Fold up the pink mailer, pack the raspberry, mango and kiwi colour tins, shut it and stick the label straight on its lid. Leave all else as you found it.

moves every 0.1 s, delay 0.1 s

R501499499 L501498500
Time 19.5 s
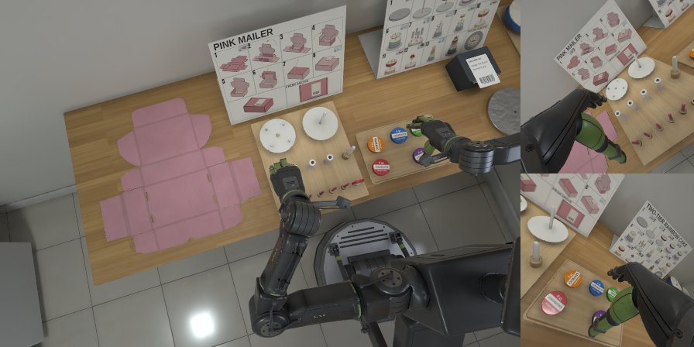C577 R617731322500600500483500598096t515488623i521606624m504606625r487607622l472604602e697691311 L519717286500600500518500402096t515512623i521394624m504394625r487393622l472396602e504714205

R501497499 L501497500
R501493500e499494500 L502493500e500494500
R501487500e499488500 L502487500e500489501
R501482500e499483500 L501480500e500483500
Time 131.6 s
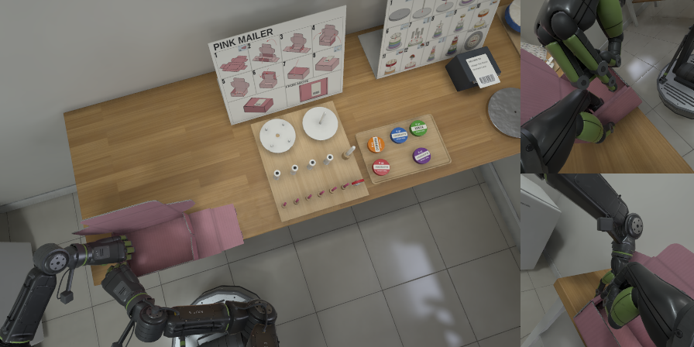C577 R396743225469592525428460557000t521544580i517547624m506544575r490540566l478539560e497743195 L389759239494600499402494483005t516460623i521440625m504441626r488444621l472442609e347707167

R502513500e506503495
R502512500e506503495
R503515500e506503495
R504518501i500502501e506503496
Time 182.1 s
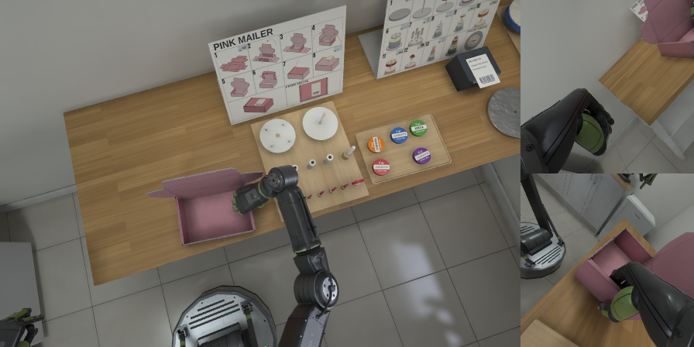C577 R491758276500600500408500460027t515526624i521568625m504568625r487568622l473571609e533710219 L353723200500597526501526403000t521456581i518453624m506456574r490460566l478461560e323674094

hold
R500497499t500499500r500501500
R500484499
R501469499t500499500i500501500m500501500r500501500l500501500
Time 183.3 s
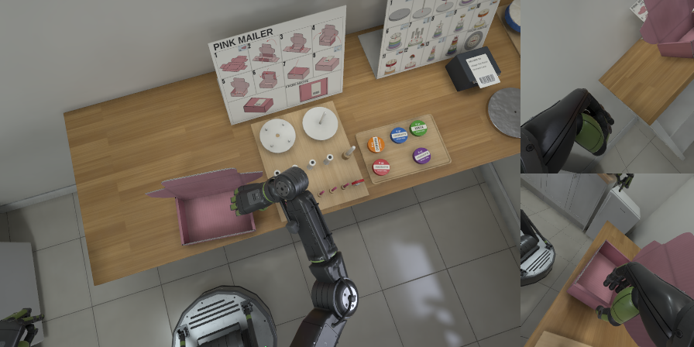C577 R493735272501600500402501480042t515519624i521575625m504576625r487576622l473578609e544705216 L353723200500597526501526403000t521456581i518453624m506456574r490460566l478461560e323673094

R505490488500517500500
R505490488500517500500t500495500i500505500m500504500r500505500l500504500
R505491487500517500500l500503500
R505491487500517500500t501495500i500505500m500505500r500504500l500504500
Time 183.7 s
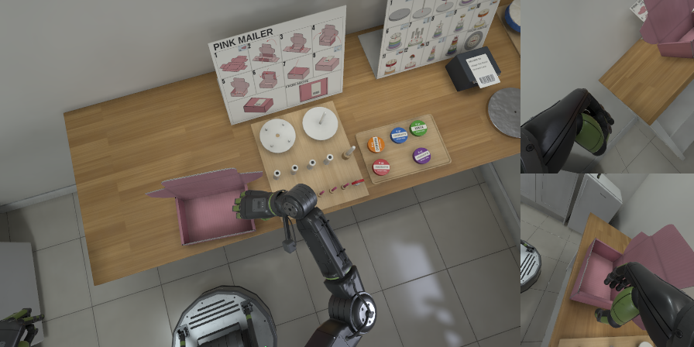C577 R495731267500600500400500506052t514514624i521580625m504580625r487581622l473583609e553704208 L353723200500597526501526403000t521456581i518453624m506456574r490460566l478461560e323674094

R505490488500516501500
R504491489500515501500
R502494492500510500500
hold
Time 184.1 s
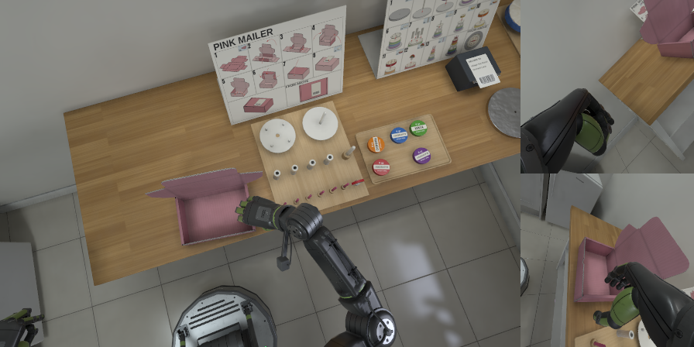C577 R497727262500600500405500530059t515510624i521584625m504584625r487584622l473587609e563699200 L353723200500596526501526404000t521456581i518453624m506456574r490460566l478461560e323674094

hold
hold
hold
R501499499
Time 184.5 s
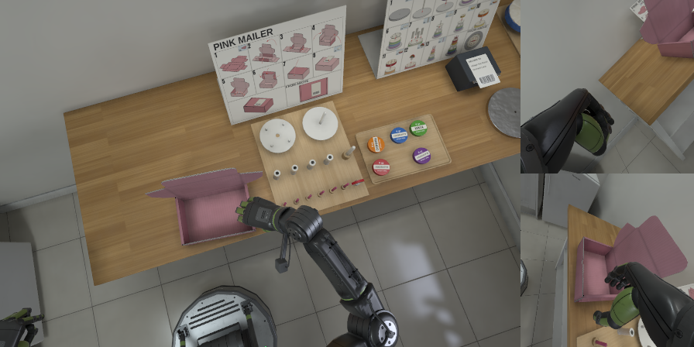C577 R497727262500600500405500531059t515510624i521584625m504584625r487584622l473587609e563699200 L353723200500597526501526403000t521456581i518453624m506456574r490460566l478461560e323674094

R502498498
hold
R500499498
hold
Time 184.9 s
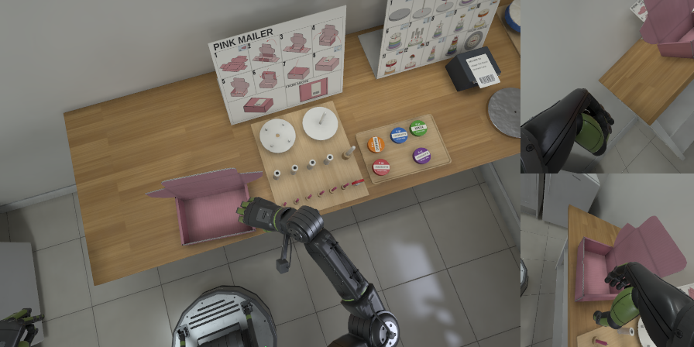C577 R497727262500600500405500531059t515510624i521584625m504584625r487584622l473587609e563699200 L353723200500597526501526403000t521456581i518453624m506456574r490460566l478461560e323674094

hold
Li499499500
Lt500499507i499491502m500500504r500500501
Lt498508529i498472505m499495523r499502513l500502505
Lt496532542i500455503m498472544r498490539l500499526
Lt495551532i503452498m500449542r497453553l497475546
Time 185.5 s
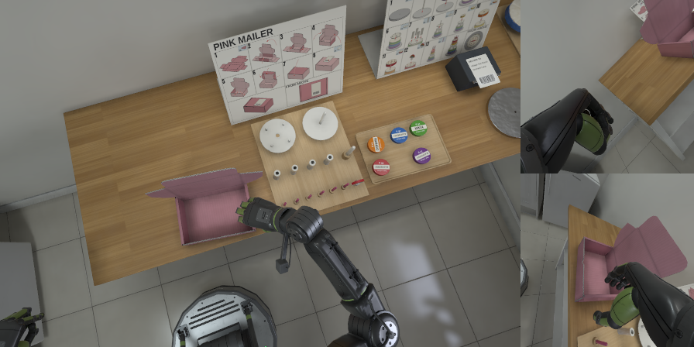C577 R497727262500600500405500531059t515510624i521584625m504584625r487584622l473587609e563699200 L353723200500597526501526403000t520459601i516436628m504455591r490462575l478463564e323674094

Lt497544513i503473497m500451524r498436538l493445538
Lt498526499i502485496m499470506r500454514l493441514
Lt499510498i502494498m499483500r500479499l499465498
Lr500489498l501485495
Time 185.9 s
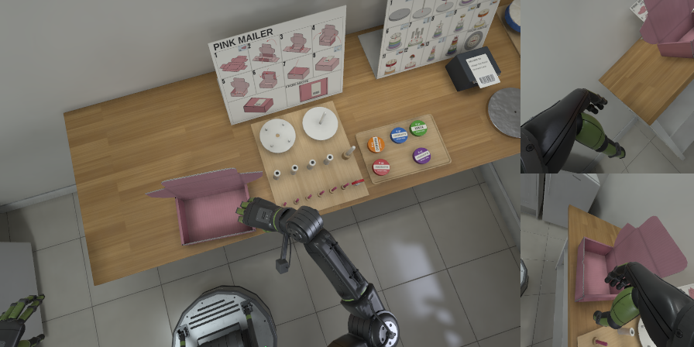C577 R497727262500600500405500531059t515510624i521584625m504584625r487584622l473587609e563699200 L353723200500597526501526403095t515509624i519398625m504401625r488402623l471407607e323674094

Li501496499l501494497
Ll500495497
hold
R501498499
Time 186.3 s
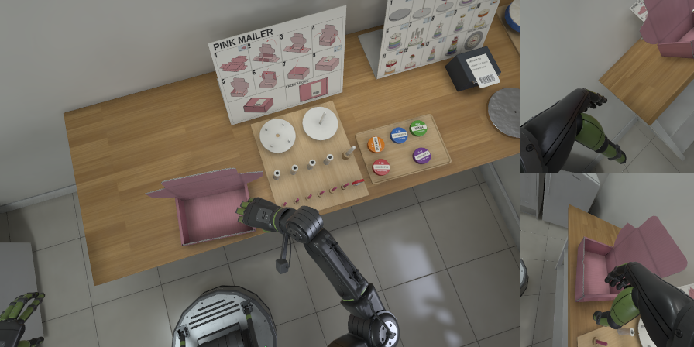C577 R497727262500600500405500531059t515510624i521584625m504584625r487584622l473587609e563699200 L353723200500597526501526403096t515512623i521395624m504394625r488393622l472399604e323674094

Re501500501 Le500504500
Re501503502 Le500507499
Re500507503 L500498499e500509499
Re499509503 Le500510499
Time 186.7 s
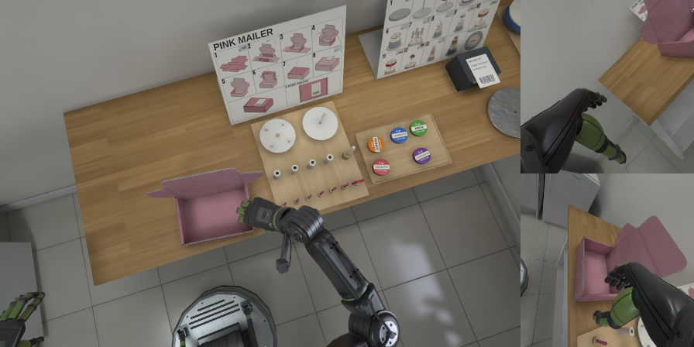C577 R497727262501600500405500531059t515510624i521584625m504584625r487584622l473587609e564699200 L353723200500597526501526403096t515512623i521394624m504394625r488393622l473399604e323675094

Re498511504 Le500512499
R500498499e498513505 Le500514500
Re497514506 Le500517500
Re497515506 Le500519500
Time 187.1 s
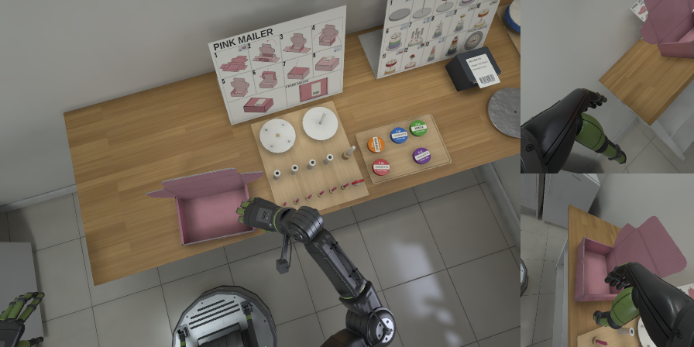C577 R497727262500600500405500531059t515510624i521584625m504584625r487584622l473587609e563704201 L353722200500596526501526404096t515512623i521394624m504394625r488393622l473399604e323680094

Re496516507 Le500520501
Re495517507 L500499500e499521502
Re495516508 Le499521503
Re495515508 Le499521504
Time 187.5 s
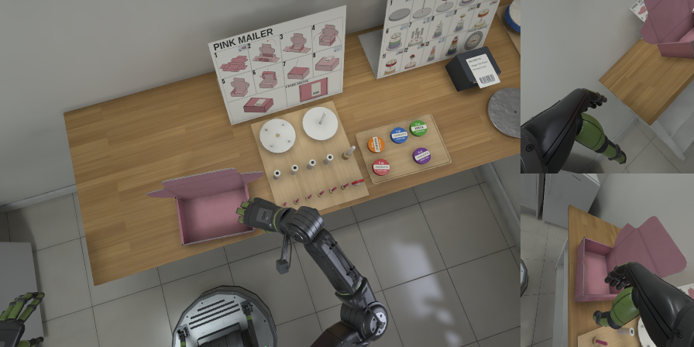C577 R497727262500600500405500531060t515510624i521584625m504584625r487584622l473587609e561713205 L353722200500597526501526403096t515512623i521394624m504394625r488393622l473399604e323691094

R500499499e495515508 Le499522505
Re495516508 Le498523506
Re494516509 Le498524507
Re494515509 L500499500e498524508
